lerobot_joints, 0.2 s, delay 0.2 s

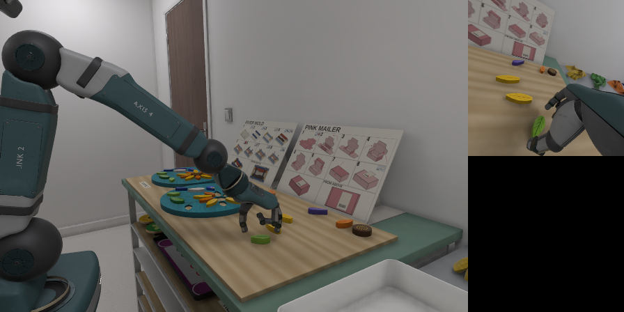R joints -5 3 125 12 27, 542 75 52, 6 28 -96, 96 -27 -2, 43, tips 15 7 124, 15 87 126, 6 44 74. Torso joints 482. Base. Camera 313 -607 362, 23 96 -17, 97 -24 -3
{"j1.pos": -5.4, "j2.pos": 3.5, "j3.pos": 125.3, "j4.pos": 12.0, "j5.pos": 26.9, "grip.pos": 45, "thumb_x.pos": 15.1, "thumb_y.pos": 7.3, "thumb_z.pos": 124.4, "index_x.pos": 14.8, "index_y.pos": 86.7, "index_z.pos": 125.7, "middle_x.pos": 6.5, "middle_y.pos": 43.6, "middle_z.pos": 74.1, "t1.pos": 481.9, "forward.pos": 0.0, "left.pos": 0.0, "turn_left.pos": 0.0}

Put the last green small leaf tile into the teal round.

{"j1.pos": -5.3, "j2.pos": 3.9, "j3.pos": 125.6, "j4.pos": 11.3, "j5.pos": 26.8, "grip.pos": 41, "thumb_x.pos": 15.1, "thumb_y.pos": 11.3, "thumb_z.pos": 124.4, "index_x.pos": 14.8, "index_y.pos": 83.7, "index_z.pos": 125.7, "middle_x.pos": 6.5, "middle_y.pos": 43.6, "middle_z.pos": 74.2, "t1.pos": 481.9, "forward.pos": 0.0, "left.pos": 0.0, "turn_left.pos": 0.0}
